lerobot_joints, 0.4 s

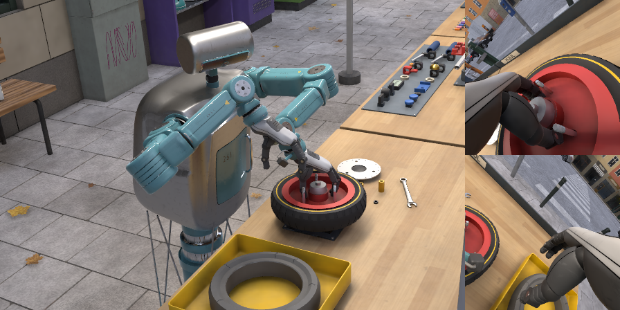R joints 127 65 -76 126 88 -96 60, 447 -263 272, -1 0 -100, 100 0 -1, 75, tips 15 2 124, 21 92 125, 4 92 125. L joints 114 -8 -98 93 74 -104 129, 461 -64 96, -1 1 -100, -86 -51 0, 65, tips 15 -7 124, 21 -87 125, 4 -86 125. Torso joints 222. Base. Camera 1063 -1564 1020, -45 78 -44, 88 47 -8
{"right_j1.pos": 126.6, "right_j2.pos": 65.2, "right_j3.pos": -76.1, "right_j4.pos": 125.7, "right_j5.pos": 87.9, "right_j6.pos": -95.5, "right_j7.pos": 59.8, "right_grip.pos": 78, "right_thumb_x.pos": 15.2, "right_thumb_y.pos": 1.6, "right_thumb_z.pos": 124.1, "right_index_x.pos": 21.1, "right_index_y.pos": 91.5, "right_index_z.pos": 125.5, "right_middle_x.pos": 4.1, "right_middle_y.pos": 91.6, "right_middle_z.pos": 125.0, "left_j1.pos": 113.9, "left_j2.pos": -8.3, "left_j3.pos": -98.4, "left_j4.pos": 93.0, "left_j5.pos": 73.8, "left_j6.pos": -103.9, "left_j7.pos": 128.8, "left_grip.pos": 67, "left_thumb_x.pos": 15.4, "left_thumb_y.pos": -6.8, "left_thumb_z.pos": 124.5, "left_index_x.pos": 20.9, "left_index_y.pos": -86.6, "left_index_z.pos": 125.4, "left_middle_x.pos": 4.0, "left_middle_y.pos": -86.3, "left_middle_z.pos": 125.3, "t1.pos": 222.2, "forward.pos": 0.0, "left.pos": 0.0, "turn_left.pos": 0.0}

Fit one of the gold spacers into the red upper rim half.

{"right_j1.pos": 126.6, "right_j2.pos": 65.2, "right_j3.pos": -76.0, "right_j4.pos": 125.7, "right_j5.pos": 87.9, "right_j6.pos": -95.5, "right_j7.pos": 59.8, "right_grip.pos": 78, "right_thumb_x.pos": 15.1, "right_thumb_y.pos": 2.0, "right_thumb_z.pos": 124.2, "right_index_x.pos": 21.1, "right_index_y.pos": 92.3, "right_index_z.pos": 125.7, "right_middle_x.pos": 4.1, "right_middle_y.pos": 91.8, "right_middle_z.pos": 125.0, "left_j1.pos": 117.4, "left_j2.pos": -7.7, "left_j3.pos": -94.1, "left_j4.pos": 92.1, "left_j5.pos": 76.7, "left_j6.pos": -107.0, "left_j7.pos": 125.9, "left_grip.pos": 43, "left_thumb_x.pos": 15.5, "left_thumb_y.pos": -15.8, "left_thumb_z.pos": 124.5, "left_index_x.pos": 20.8, "left_index_y.pos": -74.5, "left_index_z.pos": 125.4, "left_middle_x.pos": 4.0, "left_middle_y.pos": -75.6, "left_middle_z.pos": 125.4, "t1.pos": 222.2, "forward.pos": -0.1, "left.pos": 0.0, "turn_left.pos": 0.0}
